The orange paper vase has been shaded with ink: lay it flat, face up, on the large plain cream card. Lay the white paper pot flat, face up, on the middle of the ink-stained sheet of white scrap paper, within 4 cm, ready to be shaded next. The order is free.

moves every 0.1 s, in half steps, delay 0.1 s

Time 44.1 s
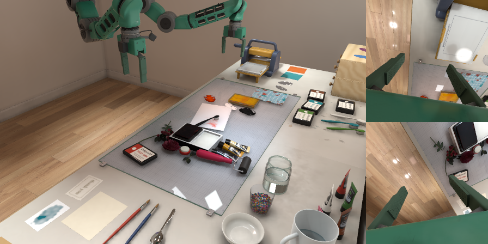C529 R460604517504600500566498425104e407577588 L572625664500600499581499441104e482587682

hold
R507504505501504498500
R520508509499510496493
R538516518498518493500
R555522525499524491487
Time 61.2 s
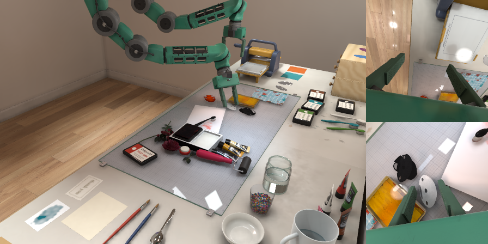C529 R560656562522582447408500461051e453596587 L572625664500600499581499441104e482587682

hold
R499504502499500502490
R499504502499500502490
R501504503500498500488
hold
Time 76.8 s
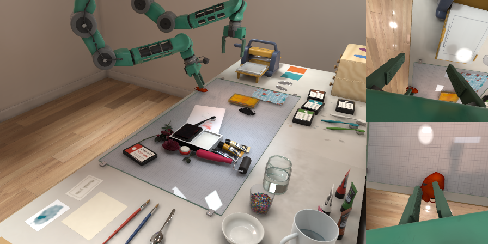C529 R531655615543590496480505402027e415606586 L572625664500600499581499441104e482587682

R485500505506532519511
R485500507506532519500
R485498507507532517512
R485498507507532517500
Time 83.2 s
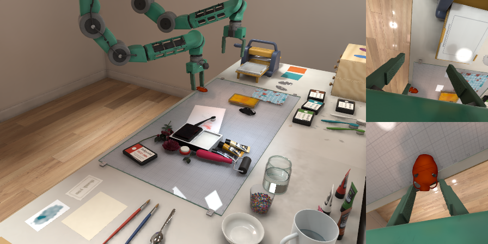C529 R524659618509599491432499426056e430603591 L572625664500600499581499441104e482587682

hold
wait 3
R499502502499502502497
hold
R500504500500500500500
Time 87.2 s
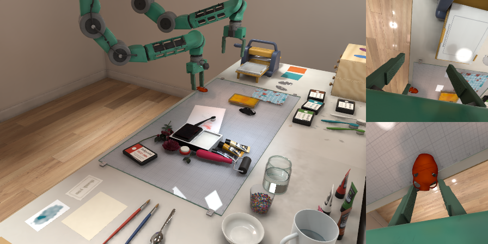C529 R524659618508599491432499427052e431603591 L572625664500600499581499441104e482587682

hold
hold
R500502500
R500504500500500500504
hold
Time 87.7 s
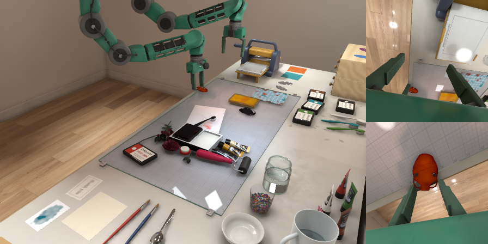C529 R524659618508599491432499427052e431603591 L572625664500600499581499441104e482587682

hold
hold
hold
hold
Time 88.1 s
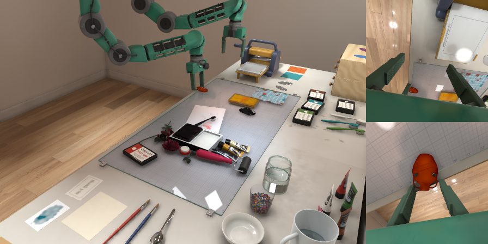C529 R524659618508599491432499427056e431603591 L572625664500600499581499441104e482587682

hold
hold
R500502500500500500496
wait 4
R500496500
hold
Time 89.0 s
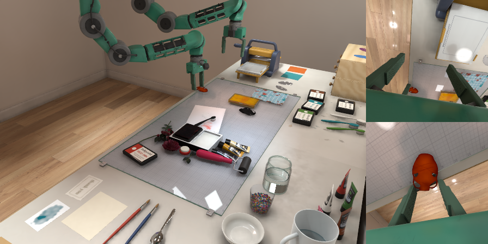C529 R524659618508599492432499427052e431603591 L572625664500600499581499441104e482587682

hold
hold
R500502500
R501504498500500500504
hold
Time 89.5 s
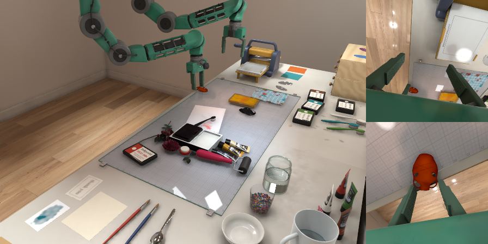C529 R524659618508599491432499427052e431603591 L572625664500600499581499441104e482587682

R500500500
hold
hold
R500502500
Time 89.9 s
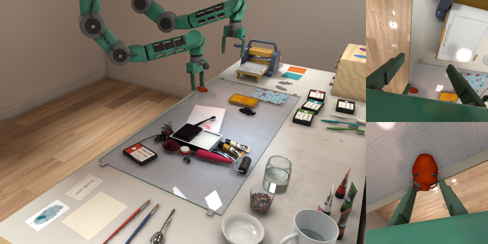C529 R524659618508599492432499427055e430603591 L572625664500600499581499441104e482587682

hold
hold
R500502500500500500503
hold
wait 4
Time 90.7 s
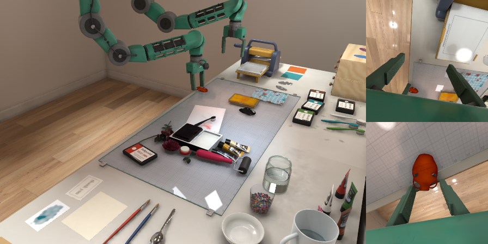C529 R524659618508599492432500427058e430603591 L572625664500600499581499441104e482587682

hold
hold
hold
R499502502498500499497
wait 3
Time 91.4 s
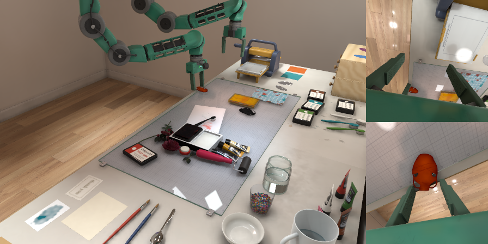C529 R524659618509599491432500427058e430603591 L572625664500600499581499441104e482587682

R500502500
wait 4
R500502500500500500497
hold
hold
hold
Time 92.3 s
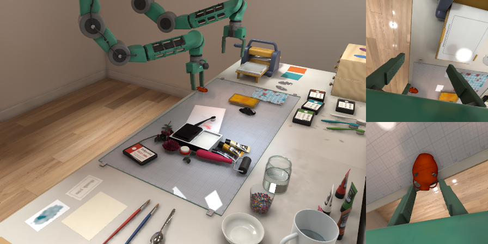C529 R524659618509599491432500427055e430603591 L572625664500600499581499441104e482587682

R501500498
R501496498
hold
hold
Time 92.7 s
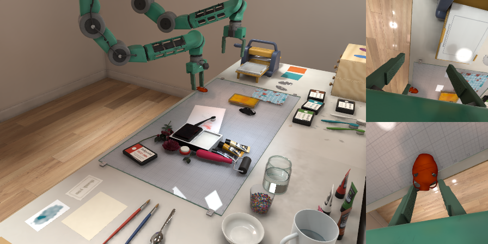C529 R524659618509599491432500427052e430603591 L572625664500600499581499441104e482587682

hold
R500496500500500500503
R500494500500500500507
R500492500
R499492502
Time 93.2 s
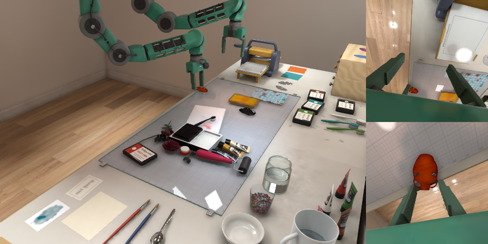C529 R524658618509599491432500427052e430603591 L572625664500600499581499441104e482587682

R499488502
R500484500
R500488500
R500494500
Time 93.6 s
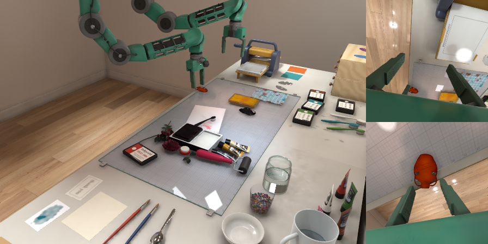C529 R524656618509599491432500427059e430603591 L572625664500600499581499441104e482587682

hold
hold
hold
R503504499500498500500
R504508499500494500500
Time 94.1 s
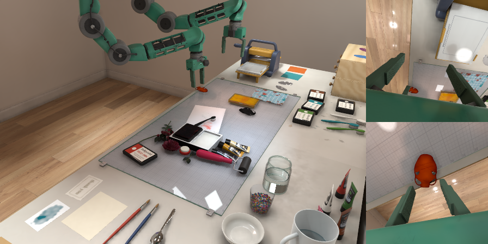C529 R524655618509599491432500426059e430603591 L572625664500600499581499441104e482587682

R502512501
R500514500502496501500
R500516500
R501516498
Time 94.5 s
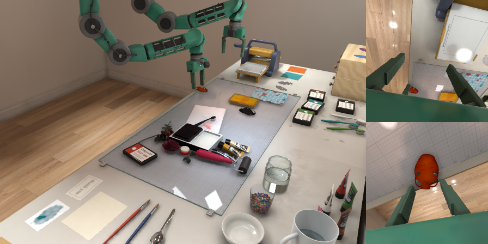C529 R525657618509599492434500424059e431603591 L572625664500600499581499441104e482587682

R500510500
hold
hold
R500502500500500500494
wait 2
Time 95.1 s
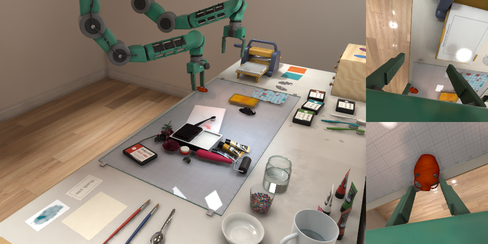C529 R525659618509599493435500424058e430603591 L572625664500600499581499441104e482587682

hold
hold
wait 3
R500498500
R500496500
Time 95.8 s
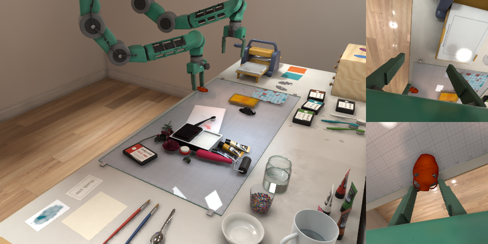C529 R525659618509599493435500424052e430603591 L572625664500600499581499441104e482587682

R500496500
hold
hold
R500502500
R500504500500500500504
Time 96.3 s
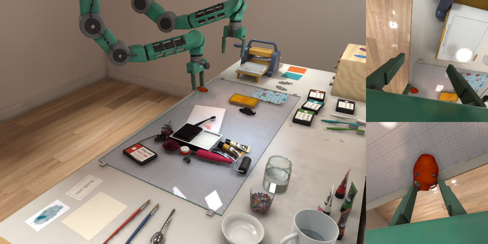C529 R525658618509599492435500424052e430603591 L572625664500600499581499441104e482587682

hold
hold
hold
hold
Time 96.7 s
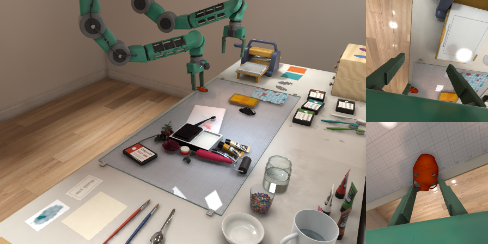C529 R525659618509599492435500424056e430603591 L572625664500600499581499441104e482587682

hold
hold
R500502500
hold
hold
R500502500498500499496
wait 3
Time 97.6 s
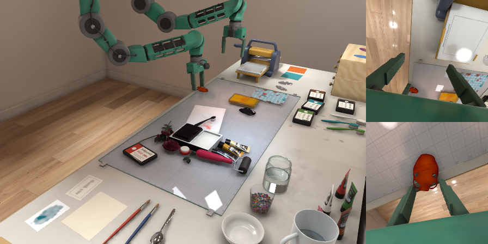C529 R525659618510599492435500424056e430603591 L572625664500600499581499441104e482587682

hold
hold
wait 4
R500498500
R500496500
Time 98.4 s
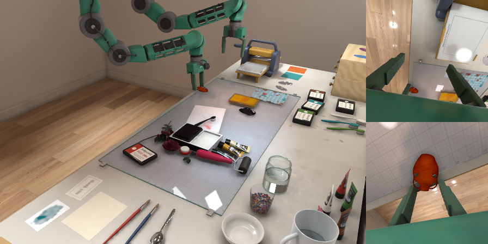C529 R525659618509599492435500424052e430603591 L572625664500600499581499441104e482587682

hold
hold
R500498500
hold
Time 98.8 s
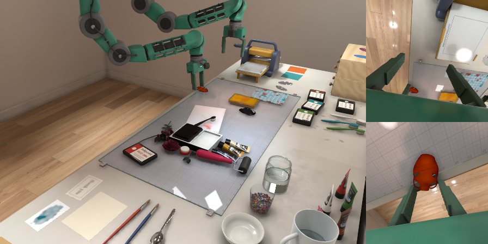C529 R525659618509599492435500424052e430603591 L572625664500600499581499441104e482587682

hold
R500504500
R500504500499500502504
R500504500
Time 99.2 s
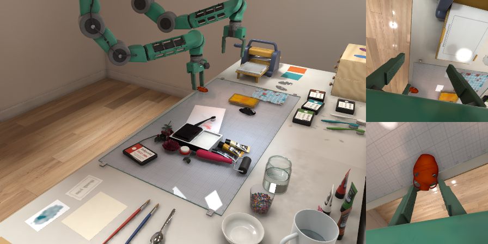C529 R525659618509599492435500424052e430603591 L572625664500600499581499441104e482587682

hold
hold
hold
hold
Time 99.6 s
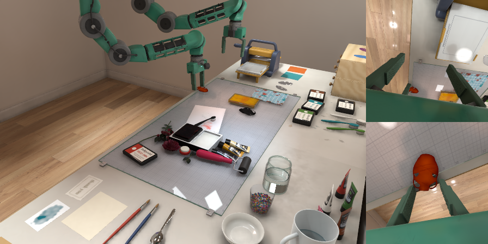C529 R525659618509599492435499424056e431603591 L572625664500600499581499441104e482587682

hold
hold
R500502500500500500496
hold
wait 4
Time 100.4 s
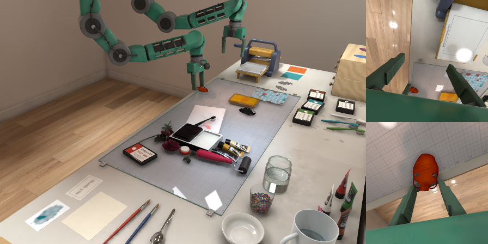C529 R525659618509599492435499424052e431603591 L572625664500600499581499441104e482587682

hold
hold
hold
R500496500
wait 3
R500502500
R500504500500500500504
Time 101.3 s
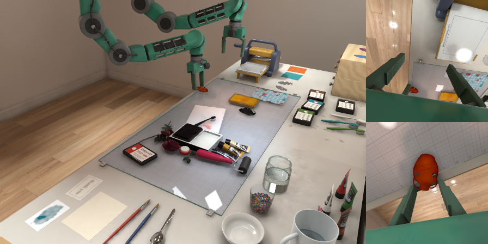C529 R525658618509599492435499424052e431603591 L572625664500600499581499441104e482587682

hold
hold
hold
hold
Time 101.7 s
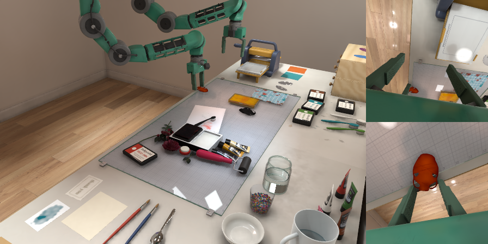C529 R525659618509599492435499424053e431603591 L572625664500600499581499441104e482587682

R500502500
hold
hold
hold
R500502500500500500503
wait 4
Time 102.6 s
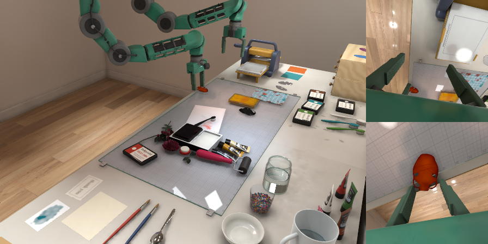C529 R525659618509599492435500424058e430603591 L572625664500600499581499441104e482587682

hold
hold
R500502500500502500497
hold
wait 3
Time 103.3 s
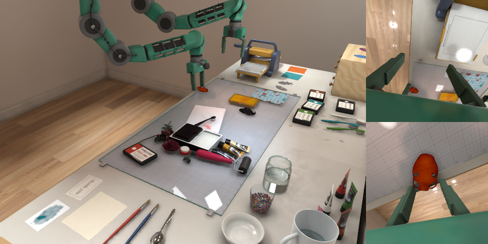C529 R525659618509599492434500425058e430603591 L572625664500600499581499441104e482587682

R500502500
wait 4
R500502500500500500497
hold
hold
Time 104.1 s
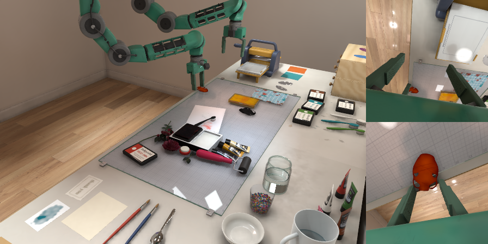C529 R525659618509599492434500425055e430603591 L572625664500600499581499441104e482587682

hold
R500498500
R500496500
hold
hold
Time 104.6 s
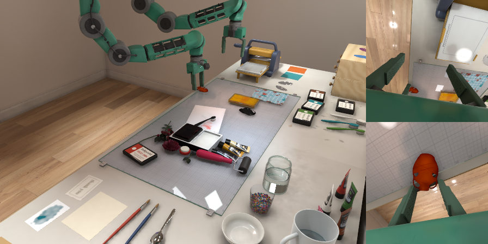C529 R525659618509599492434500425052e430603591 L572625664500600499581499441104e482587682

R500498500
hold
hold
R500502500
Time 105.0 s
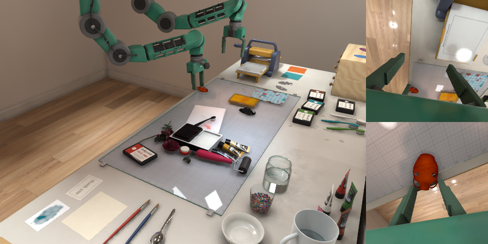C529 R525658618509599492434500425052e430603591 L572625664500600499581499441104e482587682

R500504500500500500504
R500504500
hold
hold
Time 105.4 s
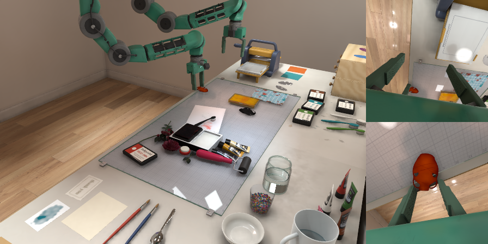C529 R525659618509599492434500425053e430603591 L572625664500600499581499441104e482587682

hold
hold
R500502500
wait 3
R500502500499500502496
hold
hold
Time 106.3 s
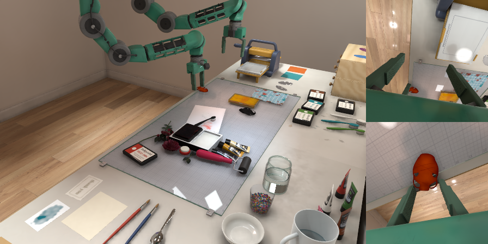C529 R525659618509599492434500425055e430603591 L572625664500600499581499441104e482587682

hold
hold
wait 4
R500496500
hold
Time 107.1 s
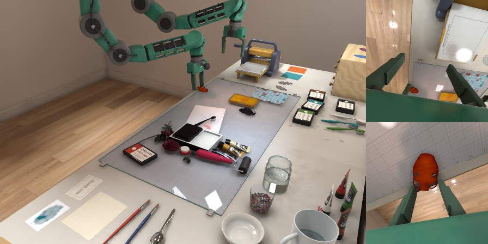C529 R525659618508599492434500425051e431603591 L572625664500600499581499441104e482587682

R500496500
hold
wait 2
R500498500500500500503
R500496500500500500508
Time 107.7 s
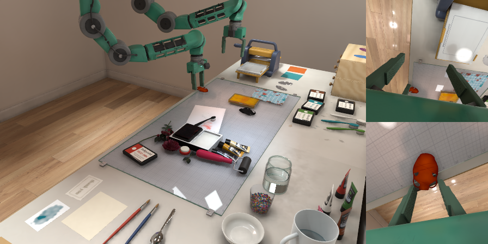C529 R525658618508599492434499425051e431603591 L572625664500600499581499441104e482587682

R500494500
R500490500
R500486500
R500482500
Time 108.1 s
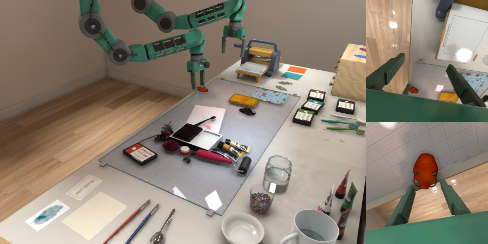C529 R525657618508599492434500425059e431603591 L572625664500600499581499441104e482587682

hold
hold
R500500500
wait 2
R503500497497502497494
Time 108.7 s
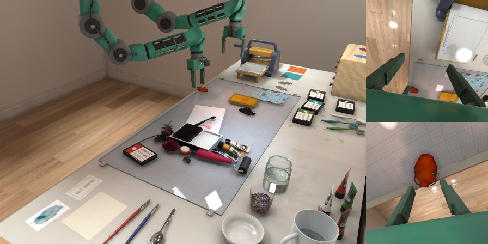C529 R525655618508599492434499425059e431602591 L572625664500600499581499441104e482587682

R506500494494504494482
R510500489491506490500
R514498484488510487468
R517498483486512487500
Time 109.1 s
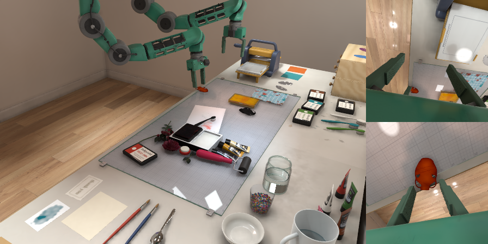C529 R526655617513598487432499427052e430603592 L572625664500600499581499441104e482587682

R517498481484514486465
R518500479483514483500
R519500477483514483470
R521502478483514483500
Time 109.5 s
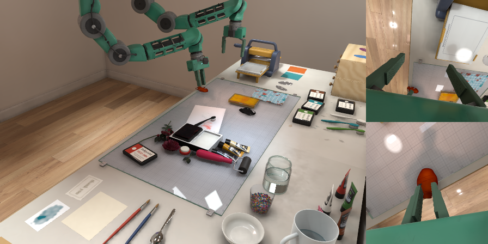C529 R529654613520595476426499433021e430603592 L572625664500600499581499441104e482587682

R525502477483512483500
R521508482486510487500
R515510486491508490500
R509512493
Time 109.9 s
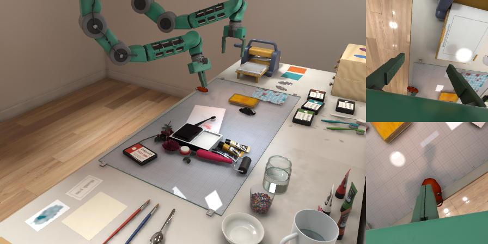C529 R534656608528588462420500441000e430604593 L572625664500600499581499441104e482587682

R503516497498502499500
R501518498
R500516500
R498510495500494500500
